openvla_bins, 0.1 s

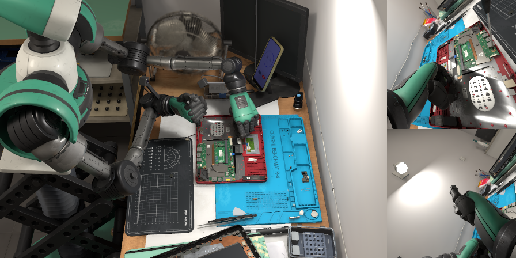R 52 -102 1619, 90 -41 -15, 13 58 -81, 0, tips 54 100 77, 23 46 56, 6 44 53, -12 42 48, -29 40 45. L 145 18 1787, 7 74 67, -29 -63 72, 1, tips 18 -35 107, 18 -59 108, 6 -43 74, -10 -40 66, -22 -39 60. Base. Camera 1246, -6 -73 -68

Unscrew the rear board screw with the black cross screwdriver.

128 128 129 128 128 128 0 128 128 128 128 128 128 128 128 128 128 128 128 128 128 128 128 128 128 128 128 128 2 128 128 128 128 128 128 128 128 128 128 128 128 128 128 128 128 128 128
